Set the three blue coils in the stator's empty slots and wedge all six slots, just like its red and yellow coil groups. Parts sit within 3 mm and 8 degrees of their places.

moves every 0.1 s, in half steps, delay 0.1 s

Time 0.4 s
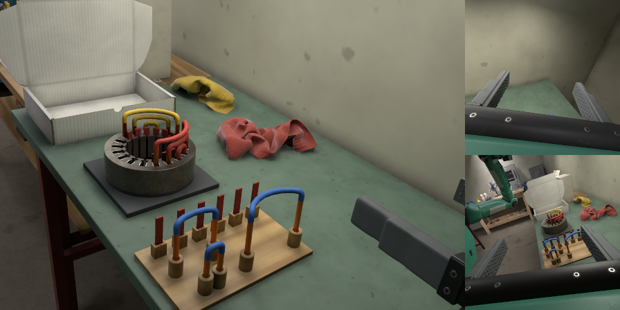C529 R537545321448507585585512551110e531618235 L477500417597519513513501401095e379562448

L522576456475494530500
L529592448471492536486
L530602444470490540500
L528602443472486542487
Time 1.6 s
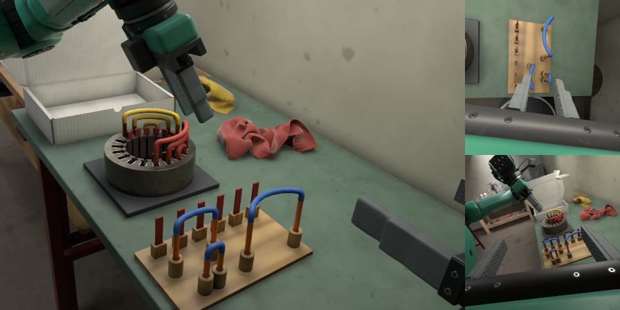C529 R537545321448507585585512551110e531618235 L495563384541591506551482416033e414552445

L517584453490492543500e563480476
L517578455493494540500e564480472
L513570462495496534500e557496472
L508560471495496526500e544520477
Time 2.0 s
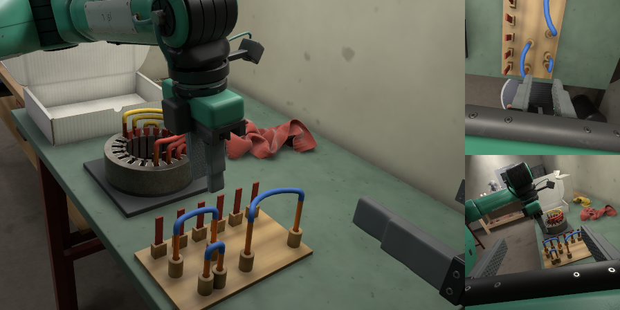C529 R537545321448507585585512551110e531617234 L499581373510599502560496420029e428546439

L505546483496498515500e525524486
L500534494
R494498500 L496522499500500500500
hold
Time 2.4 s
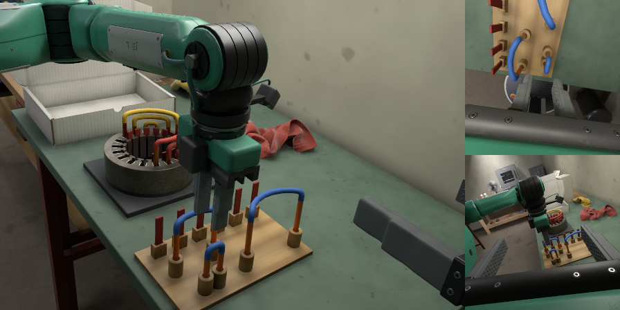C529 R537546321448507585585512551110e531617234 L500591370500600500561500421029e435550435

L498500499
hold
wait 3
L494496500
hold
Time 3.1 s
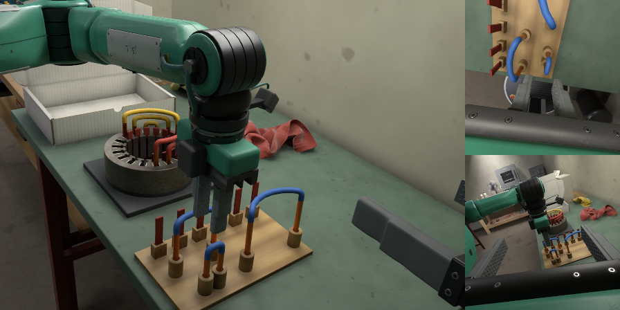C529 R537546321448507585585512551110e531618234 L500592370500600500561500421029e435551435

hold
L498500499
L504508501
L508520502500498500500
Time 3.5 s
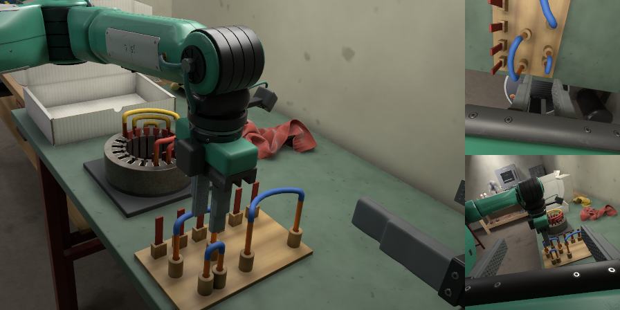C529 R537546321448507585585512551110e531618234 L500592370500600500561500421029e434551436

L512530501
L515534500
L508534500
L502530501
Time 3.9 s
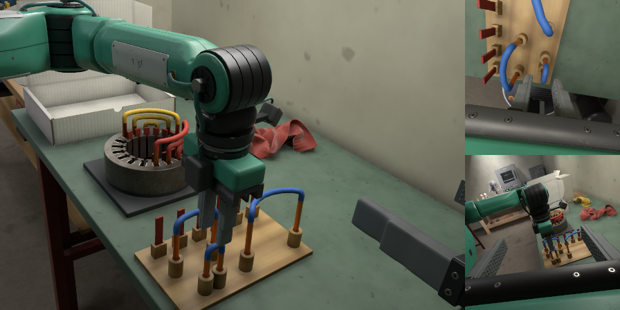C529 R537546321448507585585512551110e531618234 L503598371500600500562500421029e436554434

L498520501
L498512499
hold
hold
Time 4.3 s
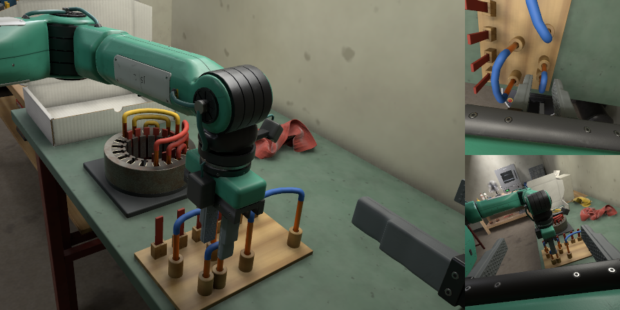C529 R537546321448507585585512551110e531618234 L504603371500600500562500421029e436557434

L498498501500498500470
hold
hold
hold
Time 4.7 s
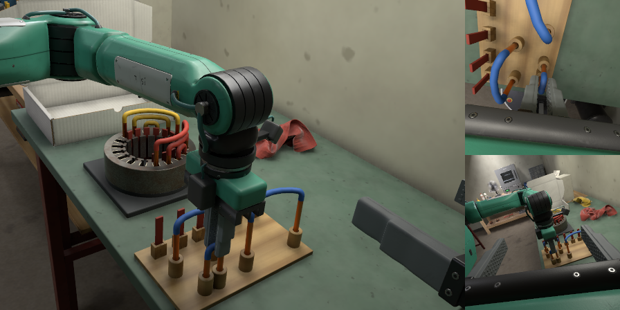C529 R537546321448507585585512551110e531618234 L504604371500600500562500422008e436557434

hold
hold
L496482499
L496464499
L498446499
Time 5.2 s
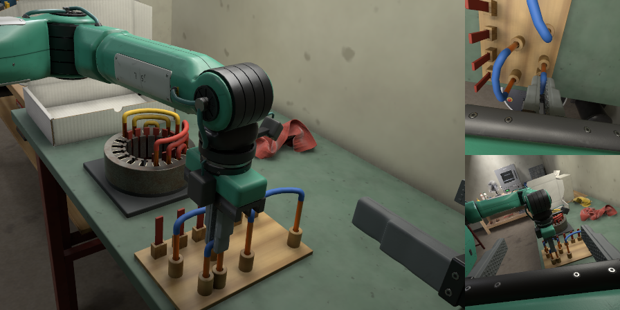C529 R537546321448507585585512551110e531618234 L504601371500600500562500422008e436556434

L498432499
L498414501
L495402505500498500500e498418501
L484404520500486500500e478416511
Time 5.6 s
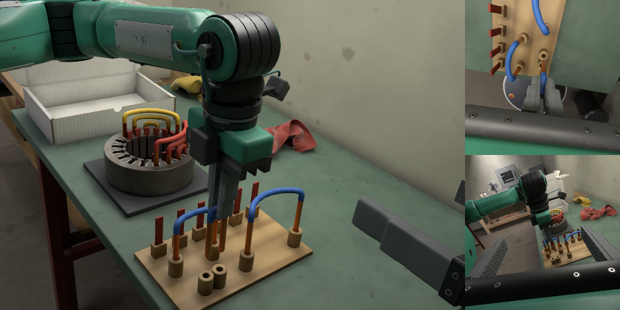C529 R537546321448507585585512551110e531618234 L504585371500600500562500422008e437548434

L468414539501472498500e453420518
L449446563501456498500e422440532
L433474583500442500500e401472541
L426490594498436501500e393496541
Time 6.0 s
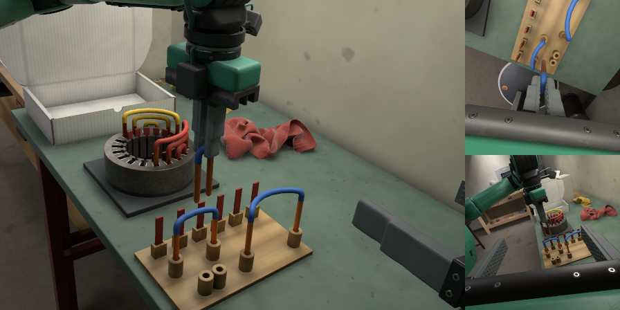C529 R537546321448507585585512551110e531618235 L496570381501600500581500441008e426531439

L426496596500434500500
L428500596502432501500
L426500594500432500500
L426498594500434500500
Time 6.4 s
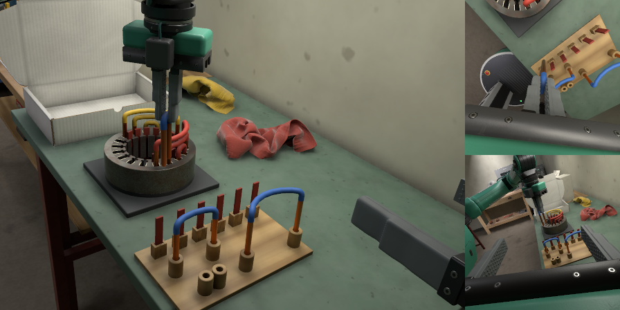C529 R537546321448507585585512551110e531618235 L480570403501600500599499488008e402531447

L426498594500434500500
L429498592499434502500
L432502587499438502500
L444514574500448500500e425512494
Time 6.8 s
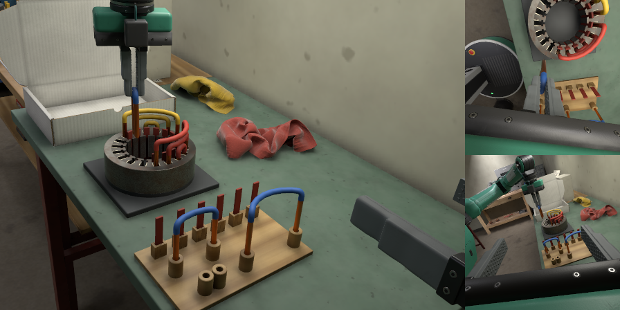C529 R537545321448507585585512551110e531618235 L465570424501600500592499538008e378534449

L458530555500460500500e446512493
L475542528500478500500
L492548506
L501540498
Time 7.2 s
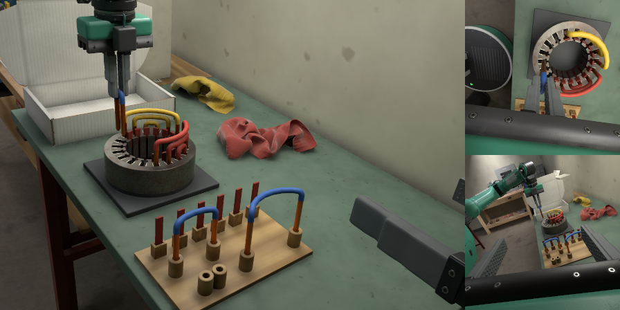C529 R537545321448507585585512551110e531618235 L457578434502600499580499560008e365537447

L499528498
L499512498
hold
hold
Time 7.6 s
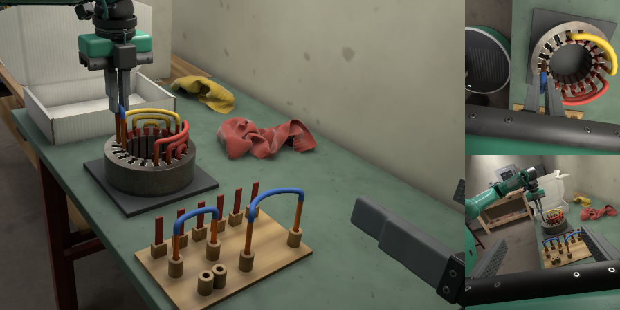C529 R537545321448507585585512551110e531618235 L457583434502600499580499560008e364540448

hold
hold
hold
L501498498
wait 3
L494506498500498500500
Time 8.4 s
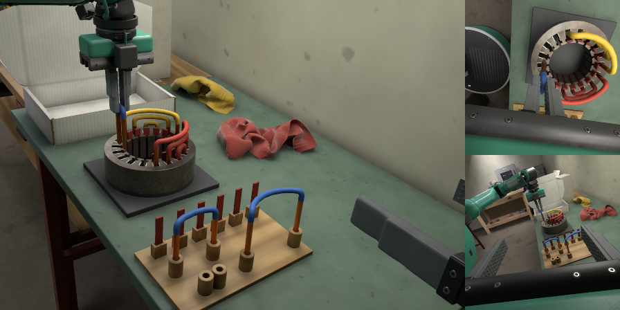C529 R537546321448507585585512551110e531618235 L457583434502600499580499559008e364540448

L490514499
L490516499499498502500
L492516500
L496516499
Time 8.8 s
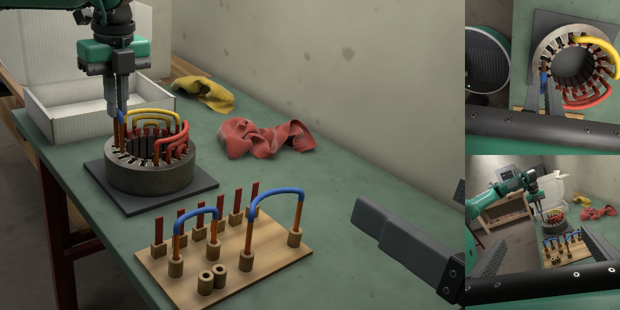C529 R537545321448507585585512551110e531618235 L456586434501600499580499561008e363541447

L498516499
L499520498
L499524498
L499532498
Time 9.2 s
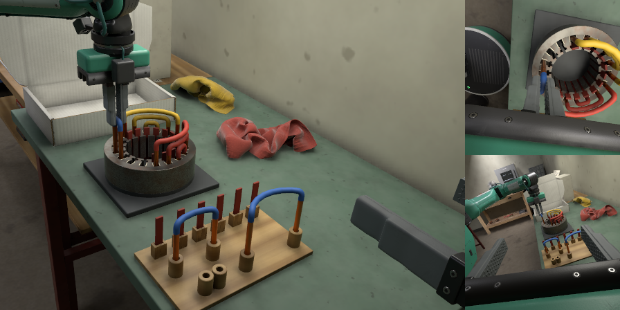C529 R537546321448507585585512551110e531618235 L456590434501600499580500561008e363542447

L499538498
L499538498
L498532499
L498522499
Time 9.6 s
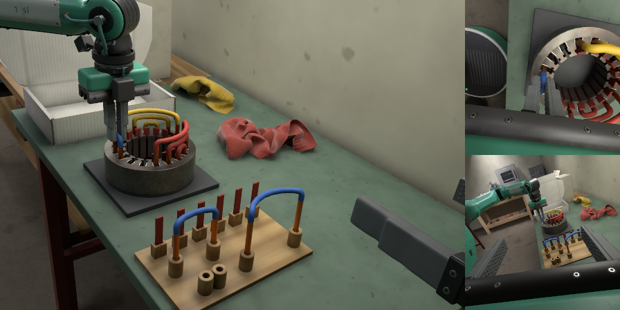C529 R537546321448507585585512551110e531618235 L456599434501600499580500561008e362545447

L498514499500500500512
L499506498
hold
hold
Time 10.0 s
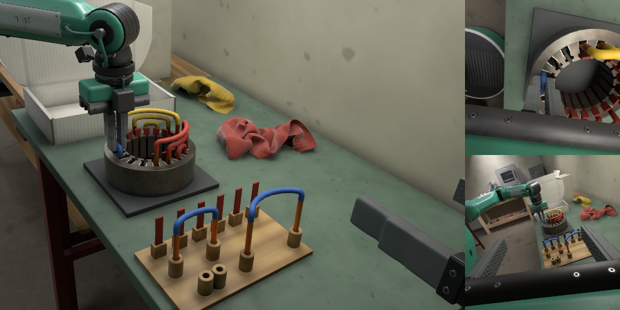C529 R537545321448507585585512551110e531618235 L456603434501600499580500561008e362547447

hold
hold
hold
hold
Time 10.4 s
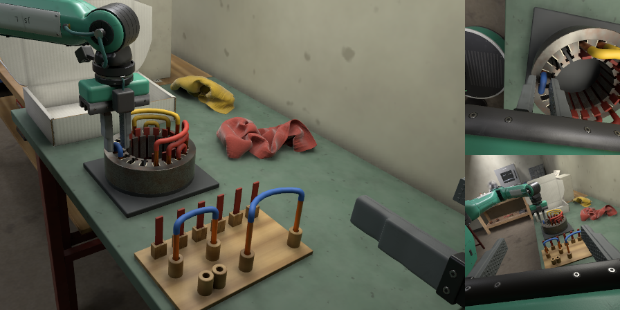C529 R537546321448507585585512551110e531618235 L456602434501600499580500561020e362547447

Re501500504 L498482499e502488501
L498462499
L501438498
L504424493500504500500
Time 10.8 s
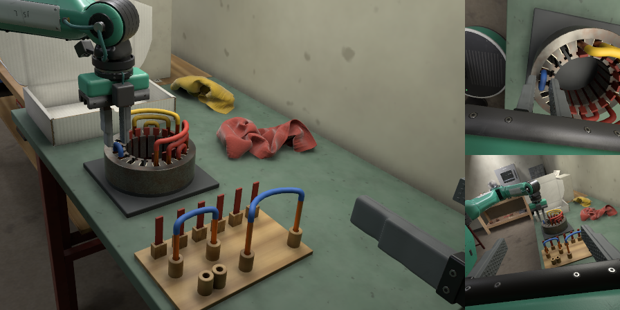C529 R537546321448507585585512551110e531618235 L455599434501600499580500561020e362544447

L517432476502520501500
L533452457502538501503
L545478442500552500500
L552494433500562500500e575492508
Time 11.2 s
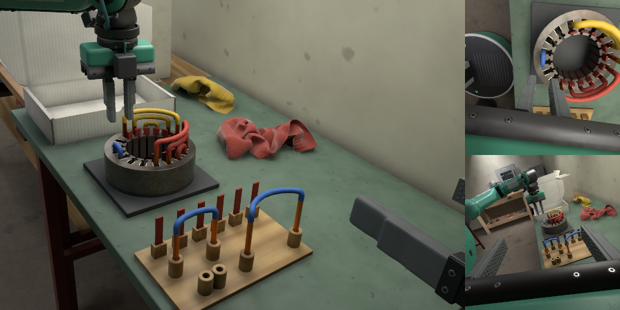C529 R537545321448507585585512551110e531618235 L459585429501600500588499548022e368540448

L553502430501564498500e578490505
L553502428501564498500
L555500430500564500500
L555500430500564500503
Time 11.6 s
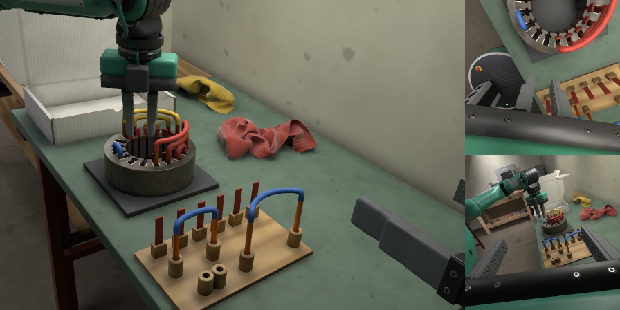C529 R537546321448507585585512551110e531618235 L471585414501600500600499502023e385539449

L555502430500564500500
L553502430501564498500
L552504431499562498500
L551504435498560499500e581498479
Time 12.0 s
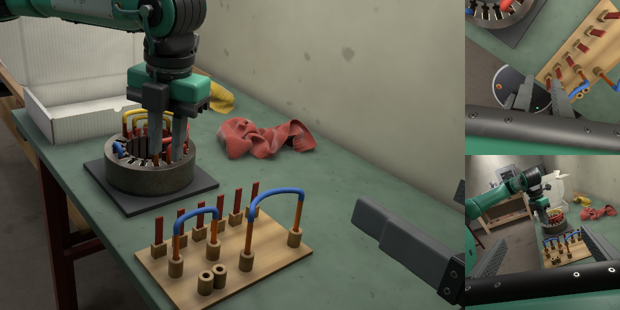C529 R537546321448507585585512551110e531618235 L484585399500600500589500454026e404539447

L545508442500550500500
L536512452501538498503
L524520467501522498500
L511522482
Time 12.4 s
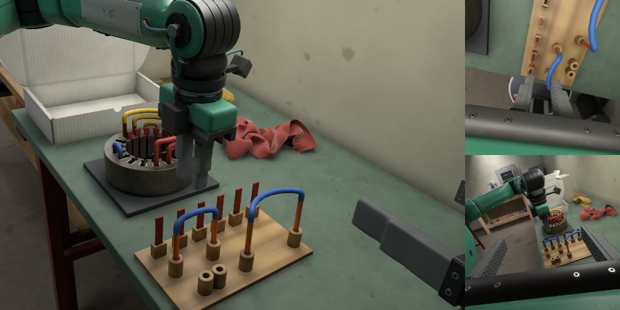C529 R537546321448507585585512551110e531618235 L494588386500600500565500424029e420539442

L502514492
hold
hold
hold
hold
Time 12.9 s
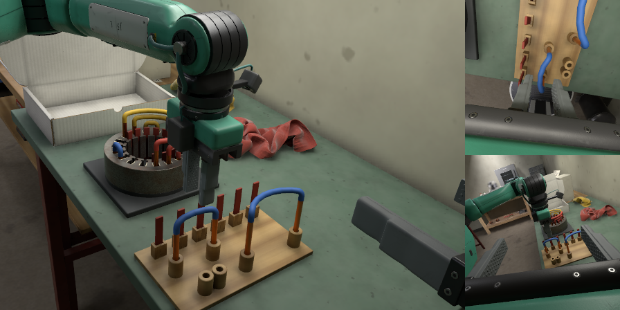C529 R537546321448507585585512551110e531618235 L496591383500600501562500422029e423541441

hold
hold
hold
L496500501
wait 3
L498506501
L496516501
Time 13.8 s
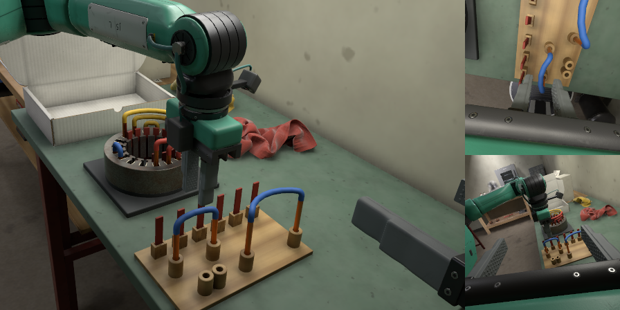C529 R537546321448507585585512551110e531618235 L496591384500600501562500422029e422541442

L494522500
L494526500
L496526501
L498522499
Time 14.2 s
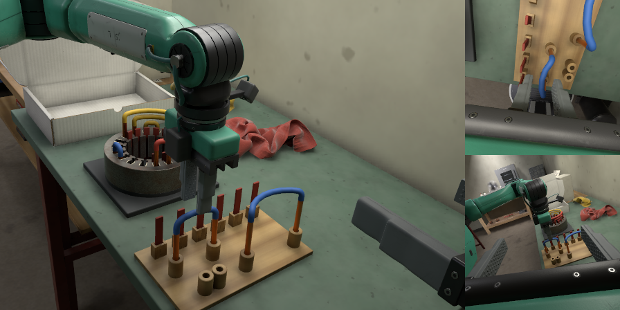C529 R537546321448507585585512551110e531618235 L495596384500600500562500422029e422543442

L498514499
L498508499
L498504499
hold
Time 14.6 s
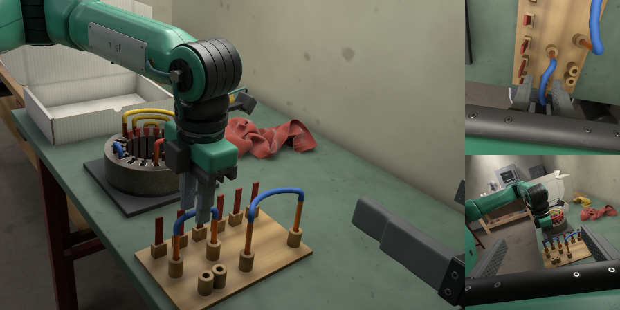C529 R537546321448507585585512551110e531618235 L495600384500600501562500422029e422545442

hold
L498498499500500500471
hold
hold
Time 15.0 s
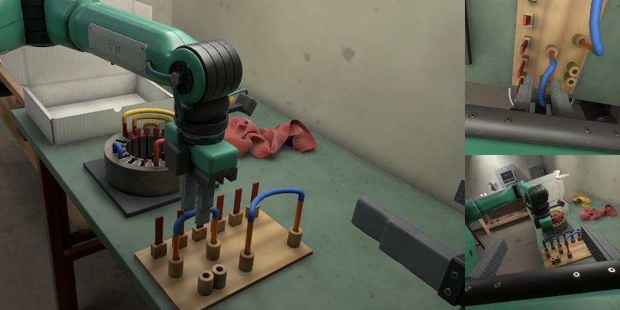C529 R537546321448507585585512551110e531618235 L495600384500600501562500422015e422546442

hold
hold
hold
L496482501
L496462501
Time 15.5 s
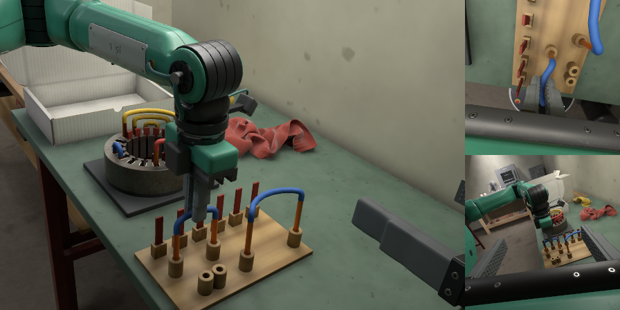C529 R537546321448507585585512551110e531618235 L495600384500600500562500421009e422546442

L498442499
L498428499
L498412501
L495398505500498500500
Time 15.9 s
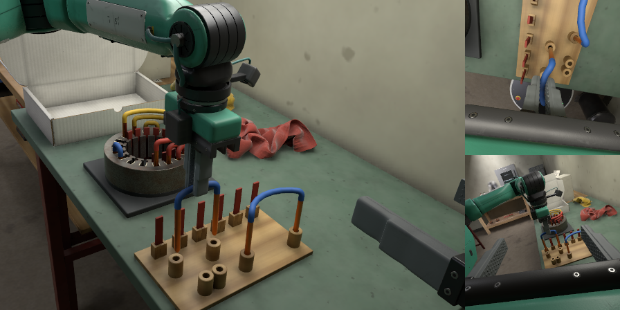C529 R537546321448507585585512551110e531618235 L495586384500600501562500422009e422540442

L485404517498486499500e481450501
L472420532498470499500e460454508
L454448554499452502500e439474516
L441474569499440502500
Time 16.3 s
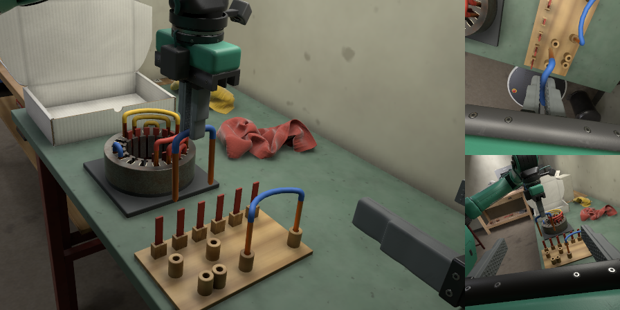C529 R537546321448507585585512551110e531618235 L491567389500600500574499433009e417529442

L437492576499434502500
L437496578499432502500
L437498576501432502500
L435498575501432502500
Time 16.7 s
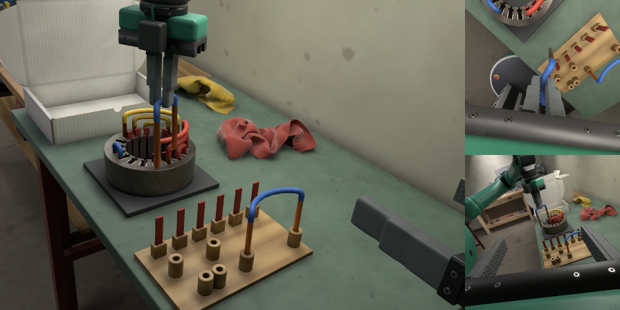C529 R537546321448507585585512551110e531618235 L478566406500600499598500478009e398529447

L435498575499432502500
L437498576499432502500
L440502575501434504500
L443508569501438504500e433504494
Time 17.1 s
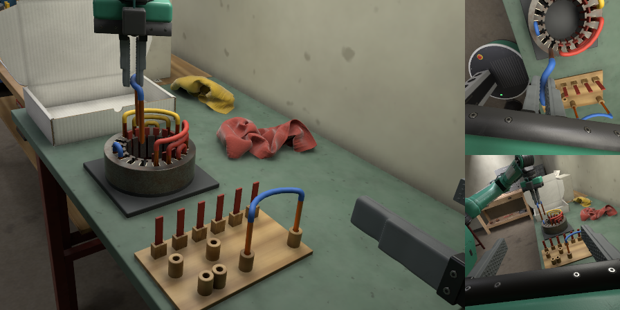C529 R537545321448507585585512551110e531618235 L464566423499600498595501530009e379531448

L454524554501450502500
L467540537502466501500
L483552518500482500500
L495552505500494500500
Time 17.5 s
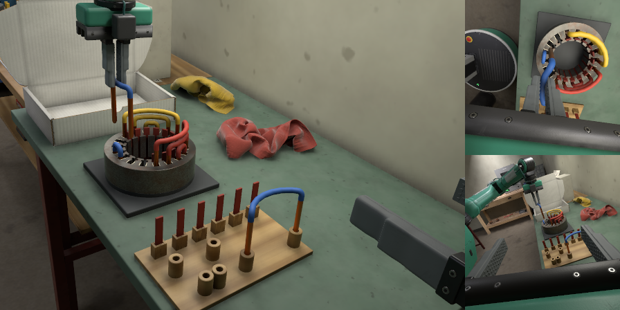C529 R537545321448507585585512551110e531618235 L455573435499600498580502560009e366534447

L501542498
L499528496
L499514496
L499502498
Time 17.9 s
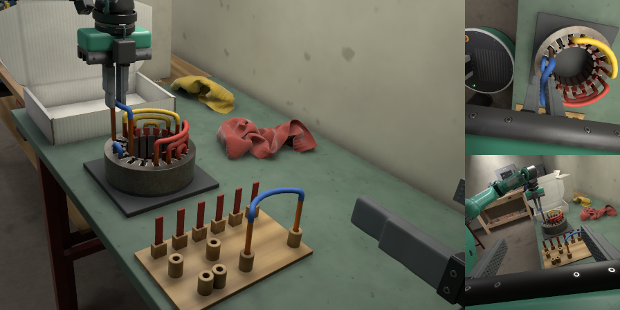C529 R537546321448507585585512551110e531618235 L455582435498600498580503560009e364538447

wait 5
L501496496
hold
hold
L498498499
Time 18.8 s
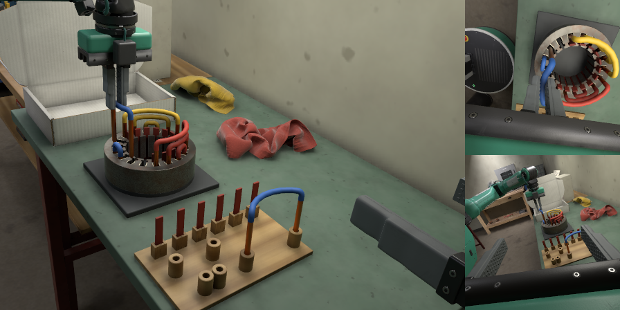C529 R537546321448507585585512551110e531618235 L456582434498600498580503560009e364538447

hold
L496504499500502500500
L496510499498502499500
L498514499498502499500
L499514498
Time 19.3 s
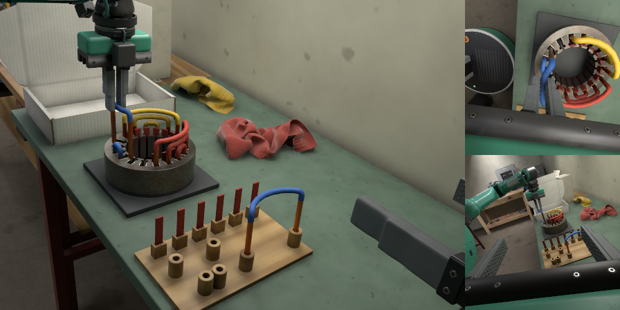C529 R537546321448507585585512551110e531618235 L455583435498600497580503560009e364538447

L499518498
L499524498
L499532498
L499538498
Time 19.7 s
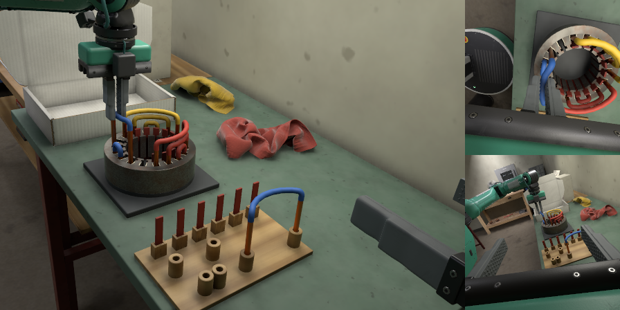C529 R537546321448507585585512551110e531618235 L455588434498600497581503559009e364540447

L498536499
L498532499
L499522498
L499512498500500500511
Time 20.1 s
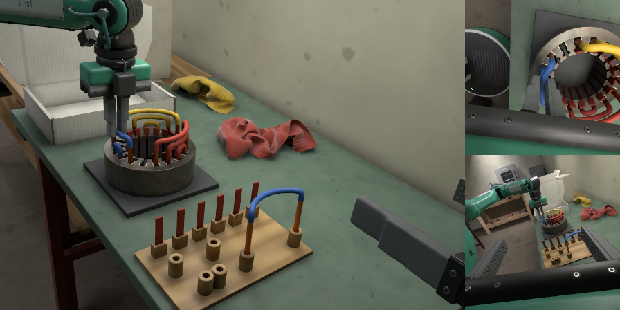C529 R537546321448507585585512551110e531618235 L455596435499600497581503559009e363543448

L499504498
hold
hold
hold
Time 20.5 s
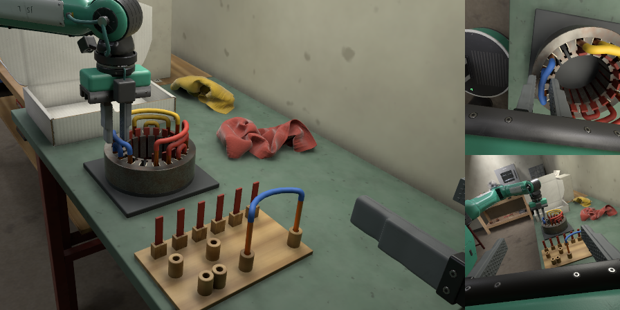C529 R537545321448507585585512551110e531618235 L455598434498600497581503559020e363544448

hold
L498482499
L498464499
L501442496500502500500e508474500
L510428493500506500500
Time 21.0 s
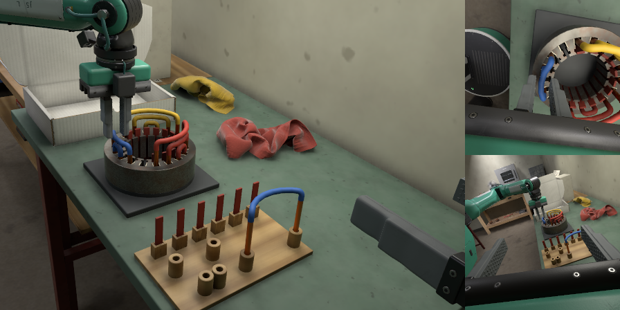C529 R537546321448507585585512551110e531618235 L455595435499600497581503559020e363543447

L537438479501524498500
L562462463501544498503
L582484452501556498500
L590496446501560498500
